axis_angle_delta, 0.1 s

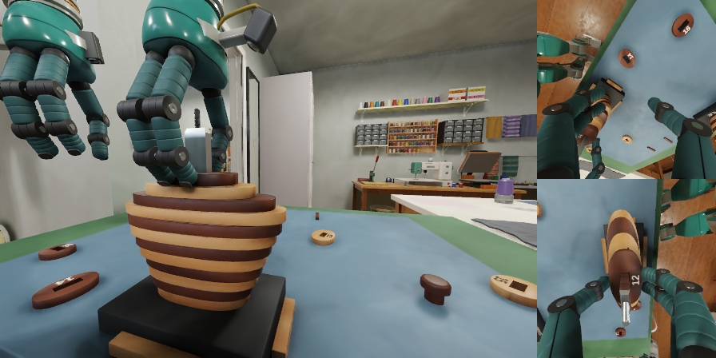R 379 73 1030, -2 0 -100, -96 26 2, 41, tips 0 -30 145, 12 27 147, -12 28 146. L 423 233 1056, 2 -16 -99, 94 33 -3, 59, tips 0 39 145, 12 -37 147, -12 -37 146. Base. Head 0 5. Camera 195 0 1034, 100 0 -9, 0 -100 0

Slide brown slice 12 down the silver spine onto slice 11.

right position: -0.1 0.0 0.0; rotation: 0.75 -0.64 -0.19 0.1; gripper: 4.4; thumb: 0.0 -0.2 0.0; index: 0.0 0.2 0.0; middle: 0.0 0.2 0.0
left position: 0.0 0.0 0.0; gripper: 6.0; thumb: 0.0 0.0 0.0; index: 0.0 0.0 0.0; middle: 0.0 0.0 0.0
base: 0.0 0.0 0.0
head: 0.0 0.2
